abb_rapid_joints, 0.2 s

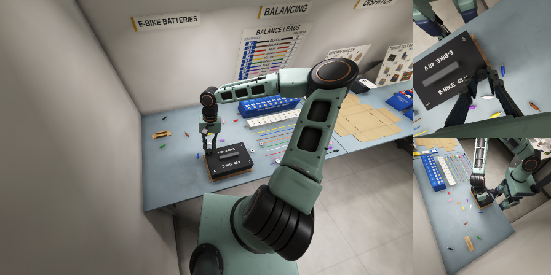R joints 30 68 72 117 -60 70 -112, 347 165 120, -28 -3 -96, -10 99 0, 23. Torso joints 448. Base. Camera -9 142 752, 56 6 -83, 10 -99 0
MoveAbsJ [29.5,67.7,72.2,116.6,-59.8,70.2,-111.6], vmax, fine, tool0;
g_MoveTo 23.3;
Set_torso [448.0];
Set_base [0.0,0.0,0.0];

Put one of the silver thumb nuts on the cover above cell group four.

MoveAbsJ [29.1,68.1,71.6,116.5,-60.3,69.7,-111.4], vmax, fine, tool0;
g_MoveTo 11.0;
